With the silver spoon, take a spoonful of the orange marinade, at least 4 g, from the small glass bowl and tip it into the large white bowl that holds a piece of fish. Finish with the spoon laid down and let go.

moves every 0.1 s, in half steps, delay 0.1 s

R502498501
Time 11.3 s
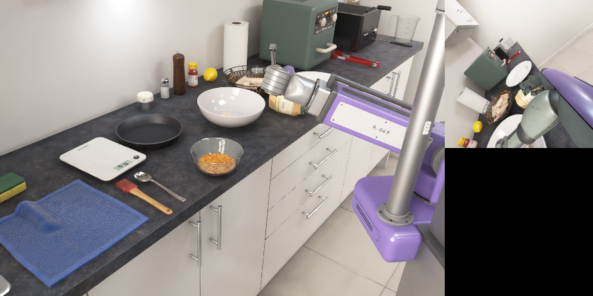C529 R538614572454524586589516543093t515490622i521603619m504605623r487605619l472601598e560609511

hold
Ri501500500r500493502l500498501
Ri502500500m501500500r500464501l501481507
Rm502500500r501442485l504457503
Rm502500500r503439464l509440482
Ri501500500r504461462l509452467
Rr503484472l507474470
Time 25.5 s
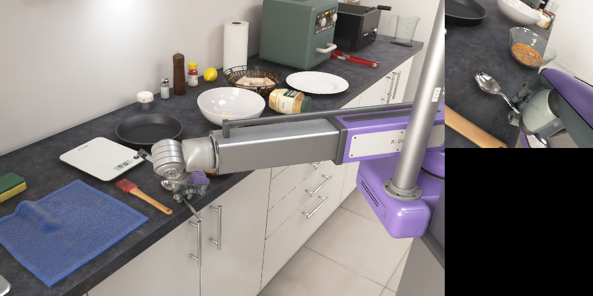C529 R477670478483598512559500581016t516533622i523565623m506563623r492530573l483531563e497621453

Ri501498500r499501505l499502507
hold
Ri500499500
hold
hold
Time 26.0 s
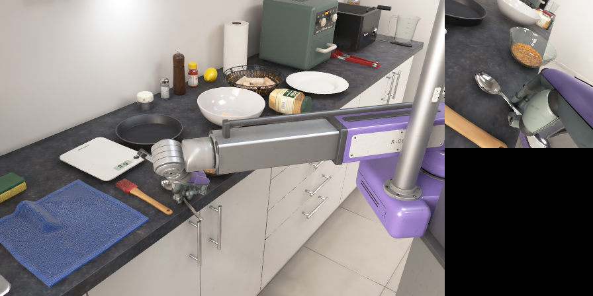C529 R477670478483598512559500581017t515532622i524563623m506564623r491531578l482532570e497621453

R502492499t500497500i500503500m500503500
R507486496t500499500i500501500m500501500
R515482492495500505500t500497500i500503500m500503500
R523480490489500511500t500499500i500501500m500500499
R536480489478500521500t500497500i500503500m500503500
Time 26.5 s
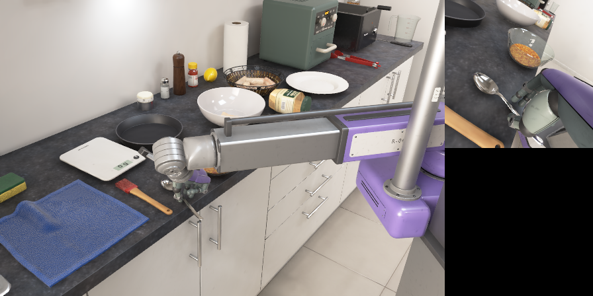C529 R478667476481598510559504581021t515530622i524565623m506566623r491531578l482533570e501617453

R544482489467498530500
R547492494459496539500
R547504496453496545500
R540512498450496547500
R531520502450496547500
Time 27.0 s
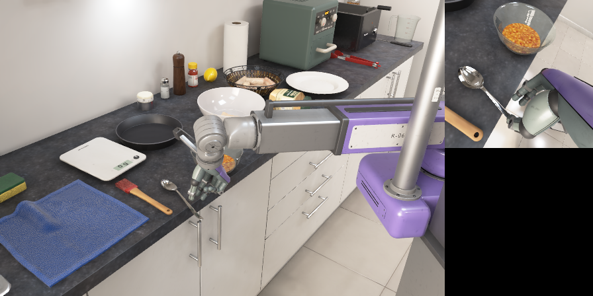C529 R488666472451585479549547573026t515527622i524568623m506568623r491531578l482533570e529612468

R522526504450496547500
R517528507450496547500
R514526508455496544500
R511524507461496537500
R509518505472498526500
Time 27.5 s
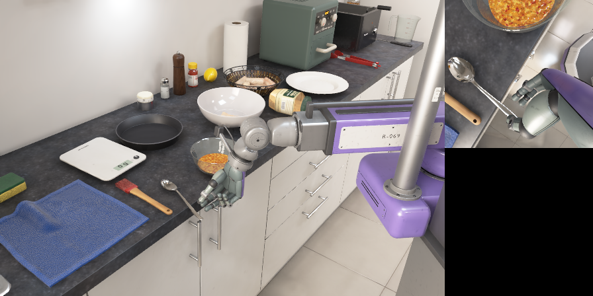C529 R491671472426544449520586546026t515527622i524568623m506568623r491531578l482533570e552625485

R505512503481498518500
hold
R501502502497500503500
hold
hold
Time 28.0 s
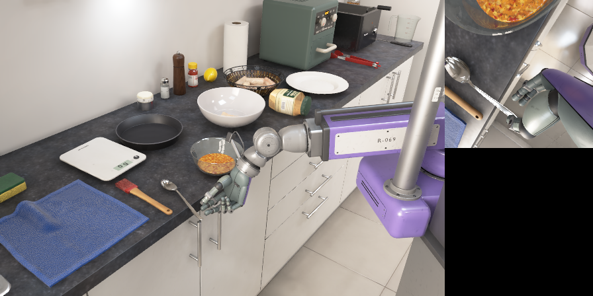C529 R492672472423530444510593536026t515527622i524568623m506568623r491531578l482533570e555630489

hold
R498500499
R493502494t500502500i500498500m500498500
R486504490
R483504487498502499500t500503500m500498500
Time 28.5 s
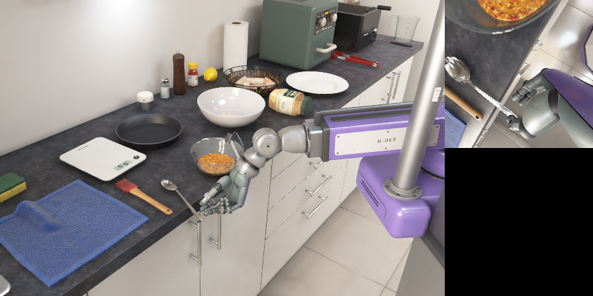C529 R491673471423530444510593536024t515528622i524567623m506567623r491531578l482533570e554630488

R481506485t500504499i500499500m500498499
R483506487t500501500i500499500m500499500
R488504492
R493500496t500499500
R499500498
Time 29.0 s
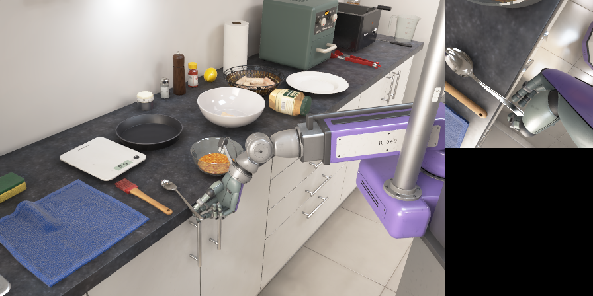C529 R486675468422530445511593535020t515530622i524565623m506565623r491531578l482533570e549631485

hold
R502498501t500502500i500498500m500497500
Rt500505500i500495500m500494500
Ri500495499
Rt500505500i500495499m500494500
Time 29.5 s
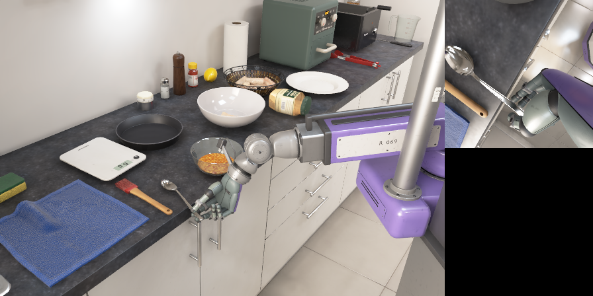C529 R486675468422530445511593535014t515533622i524562623m506561623r491531578l482533570e549631485

Rt500504500m500494499
Rt500504500i500499500m500494500
Rt500504500m500495500
Rt500504500m500496500
Rt500505500i500496499
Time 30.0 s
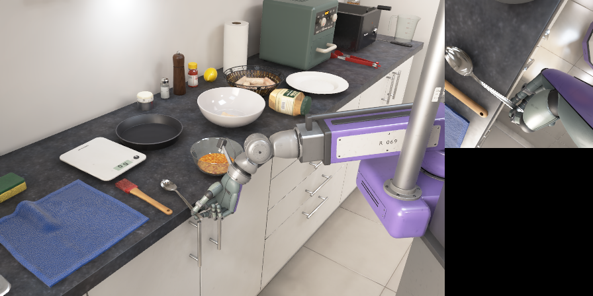C529 R486675468422530445511593535003t515538622i524559622m506554623r491531578l482533570e549631485

Rt500500499i500495499m500499500
Rt500499499m500499499
Rt500502499m500497499
Rt502519493i498494498m499491495r500500498l501500499
Rt505533483i497487495m499484491r501499496l501499497
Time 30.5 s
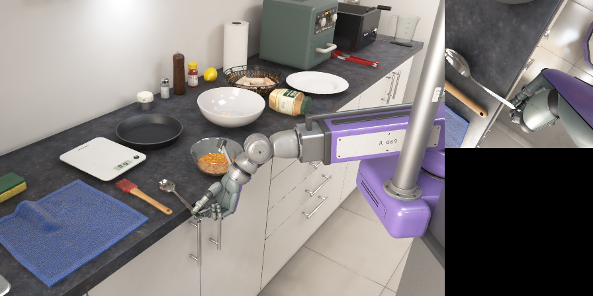C529 R486675468422530445511593535000t515538622i524554621m506553623r491531578l482533570e549631485

Rt507540473i495481491m498478486l502499496
Rt507538474r500499496l502499496
Rt507538474i494481491m498477486r500499496l501499496
Rt506538475r500499496l501499496
Ri494481491r500499496l501499496
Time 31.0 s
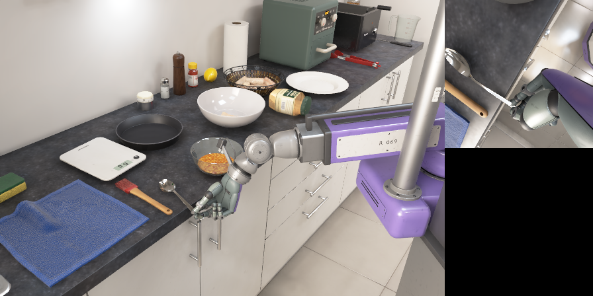C529 R486675468422530445511593535000t516542622i525553621m507552623r492530573l483531564e549631485

Rr500499496l501500496
R501496502m497478486r500499496
R501490502r500499496l500500498
R503478503498498499500r500499496l500500498
R505464505496496499500
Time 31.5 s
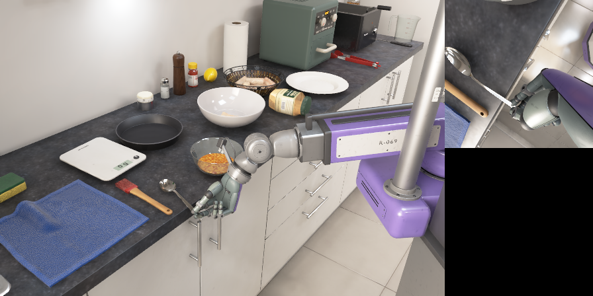C529 R486674468422530444511593535000t516542622i524554621m506552623r492528568l484530558e549630485

R509446511491494502500
R514430518485490502500r500500497
R520418526479486503500
R523410531474482503500
R529412537473480501500
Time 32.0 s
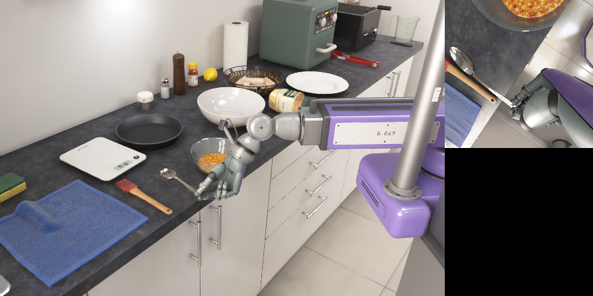C529 R489657472427522435508597524000t516542622i524554621m506552623r492528565l484531557e552618496

R539416541472480497500
R550426547473482491500
R560438554475484485500
R567448558479486480500
R573452561480486476500
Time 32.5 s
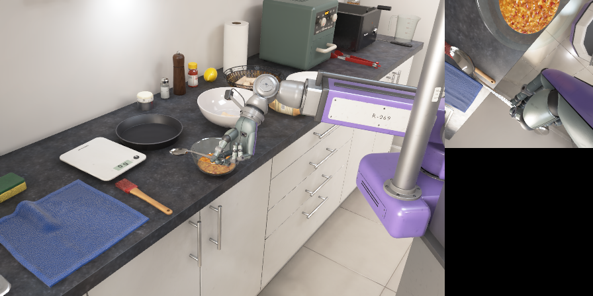C529 R501638483439511421514599503000t516542622i524554621m506552623r492528565l484531557e556606516

R577460560481488472500
R579468561479490470500
R576480558479494470500
R571488552481498470500
R557496540486500475500
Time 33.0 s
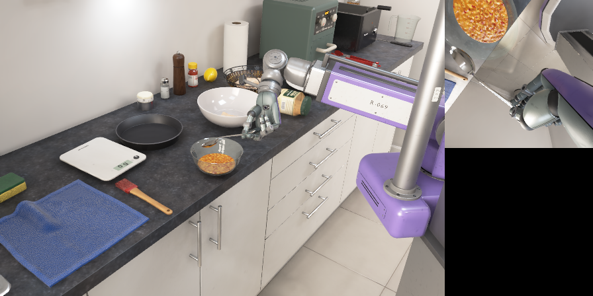C529 R521630497448510415538592488000t516542622i524554621m506552623r492528565l484531557e563602533

R540500527490500483500
R522502516495500488500
R511500507
hold
hold
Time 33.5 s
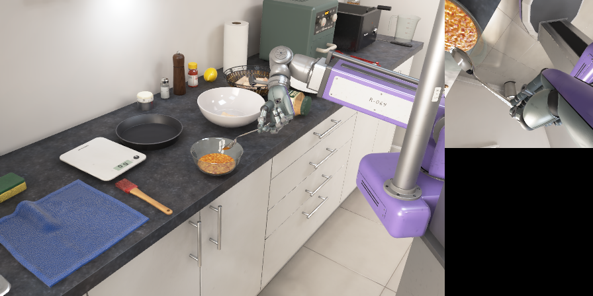C529 R528630503449511415549585482000t516542622i524554621m506552623r492528565l484531557e565602537

hold
hold
hold
R502500499
Rt505537475i494479490r500501498
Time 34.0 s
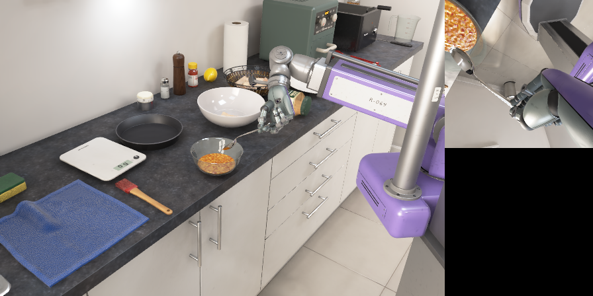C529 R528630503449511415549585482000t516542622i524554621m506552623r492528565l484531557e565603537

hold
hold
R498510506496498499500
R497524512495496497500
R494540515495494495500
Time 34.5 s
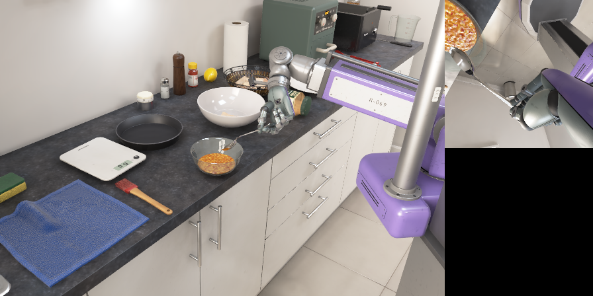C529 R528631503450510414549585481000t516542622i524554621m506552623r492528565l484531556e564605539

R494548515496494493500
R495548511
R498544506499498498500
R498538506501496502500
R495534511504492507500
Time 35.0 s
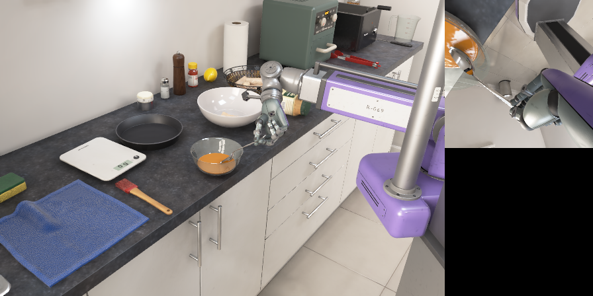C529 R526643506453509412553582480000t516542622i524554621m506552623r492528565l484531556e560615542

R489530518509488513500
R485528523510486517500
R484522527509484519500
R484518527507484519500
R485514523507486514500
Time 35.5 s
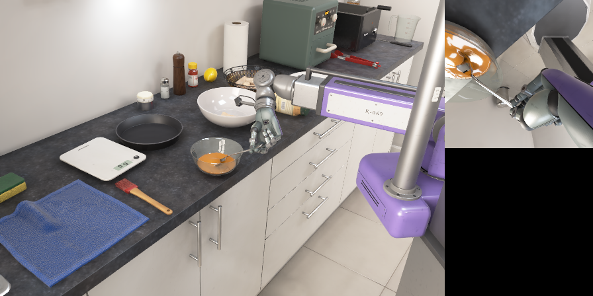C529 R523651511463509407543590492000t515542622i524553621m506552623r492528565l484531556e554620547

R493512519506488516500
R511512522511482542500
R528516528517476575500t504537476
R530522535520470596500
R521518537517472598500m498480488
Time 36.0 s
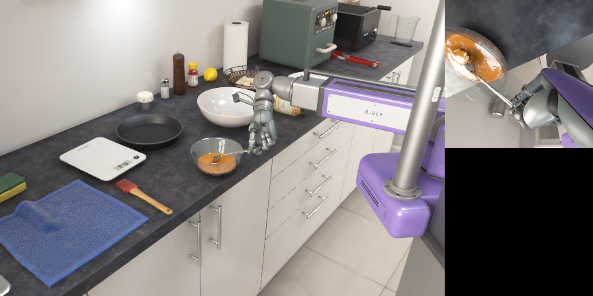C529 R525655517476507403505600506000t516542622i524554621m506551623r492528565l484531556e563624551

R512476524510482563500
R508432508
R507424498502498501500
R505440497499500496500
R502466499
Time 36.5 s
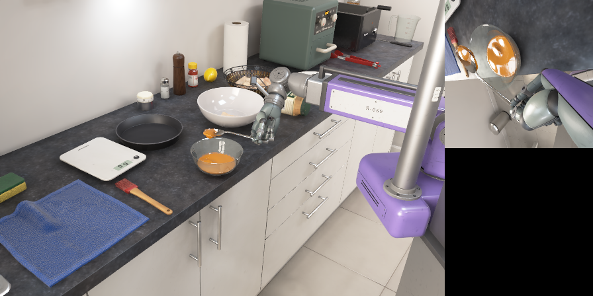C529 R528645521485506401469594511000t516542622i524554621m506551623r492528565l484531556e568616552

R502486501
hold
R502498501500500500500
hold
hold
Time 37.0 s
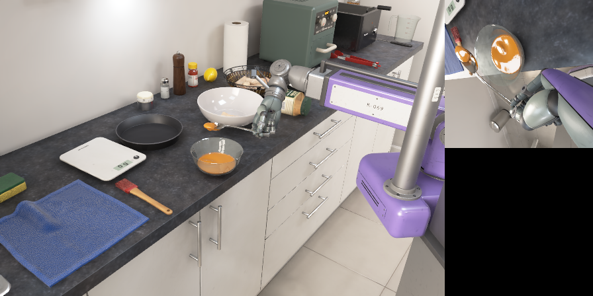C529 R528642521485506401470595510000t516542622i524554621m506551623r492528565l484531556e568615553

hold
R502494492496504491500
R504490485495510482500
R507484475492518469500
R508478469490522460500
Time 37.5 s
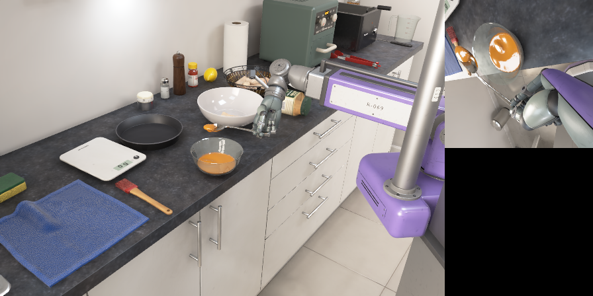C529 R528641519481505402479597509000t516542622i524554621m506551623r492528565l484531556e568613550

R507476465489524456500
R507476465487524455500
R507476465487524455500
R507476465487524455500
R505480466489522458500
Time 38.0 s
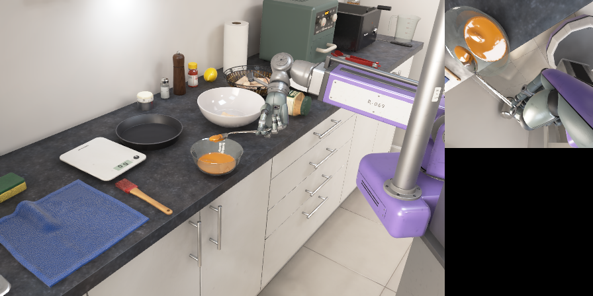C529 R529636510462507408520598499000t516542622i524554621m506551623r492528565l484531556e567606542

R503490472488520460500t503537476
R496512484489514466500
R492532498488508474500
R493544504492502485500
R495544505
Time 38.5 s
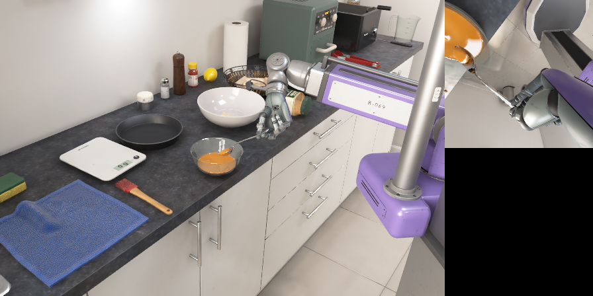C529 R527639506453511413548587485000t516542622i524554621m506551623r492528565l484531556e563610541

R496540507501496502500
R493536511504492507500
R489530518507488512500
R485528523510486517500t502537477m498480487
R484524527509484519500
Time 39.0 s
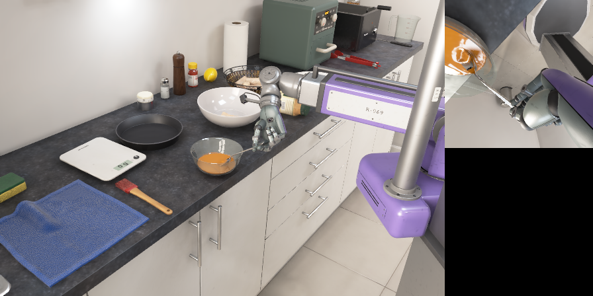C529 R525648508458511410544589490000t515542622i524554621m506551623r492528565l484531556e559617543

R484520527507484519500
R485514523507486514500
R493512519508488517500
R511512522513482545500
R528516528517474575500
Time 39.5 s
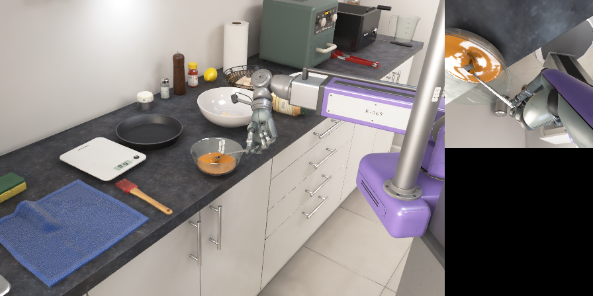C529 R522653514469511406528596501000t515541622i524553621m506551623r492528565l484531556e557620548

R527520536518470596500
R519516536515472597500
R512476524510482563500
R508432508504494522500
R506422500502500501500
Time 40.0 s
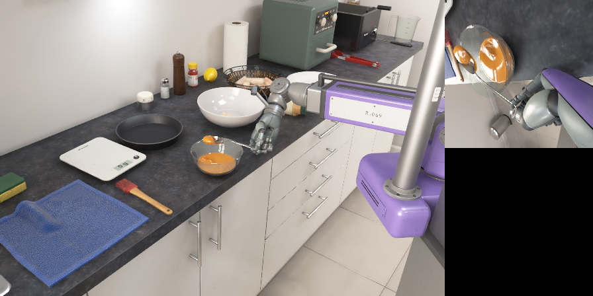C529 R527653522484506401461591512000t515541622i524553621m506551623r492528565l484531556e570622552

R505440497501500496500
R502466499
R500486500498500499500
R502498501
hold
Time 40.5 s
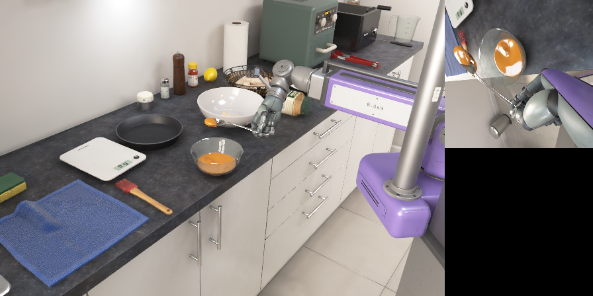C529 R527643521484507402463592513000t515541622i524553621m506551623r492528565l484531556e570615552

hold
hold
hold
hold
Ri494479489m498481488
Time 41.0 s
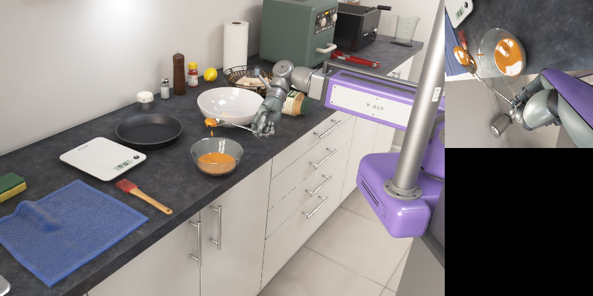C529 R528643521484507402463592512000t515541622i524553621m506551623r492528565l484531556e570616552

hold
hold
hold
hold
hold
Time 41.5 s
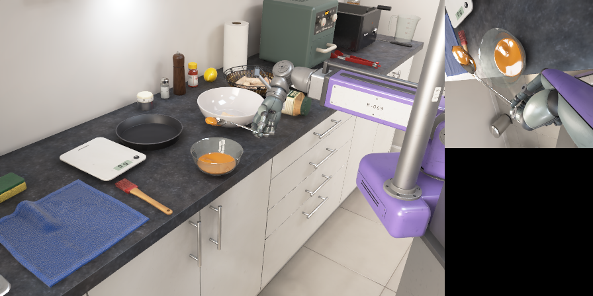C529 R528643521484507402463592512000t515541622i524553621m506551623r492528565l484531556e570616552

hold
hold
hold
hold
hold
